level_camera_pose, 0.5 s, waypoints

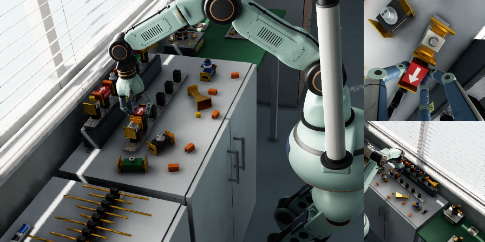R -240 923 1358, 3 100 -2, -93 3 36, 20, tips 0 -42 146, 6 3 146, -5 3 146. Base. Camera 1002, -5 58 81, 100 9 0
R440731589503600498407503536020t500500500i500500500m500500500 B500500500

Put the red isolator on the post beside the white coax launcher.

R440733590503600498407503536024t500518495i479489484m522487483
